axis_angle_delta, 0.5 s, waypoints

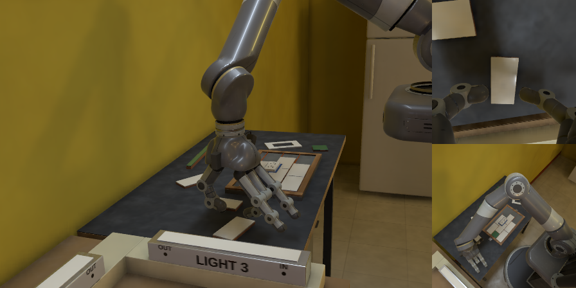R 426 375 41, -2 -1 -100, -99 13 2, 45, tips 0 -35 158, 30 124 157, 0 33 160, -30 123 159. Base. Camera 50 1175 462, 44 -85 -29, -89 -45 -5

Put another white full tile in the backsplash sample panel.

position: 0.0 0.4 -0.6; rotation: 0.73 -0.60 0.33 0.5; gripper: 4.5; thumb: 0.0 0.0 0.0; index: 0.0 0.0 0.0; middle: 0.0 0.0 0.0; ring: 0.0 0.2 -0.2
base: 0.0 0.0 0.0
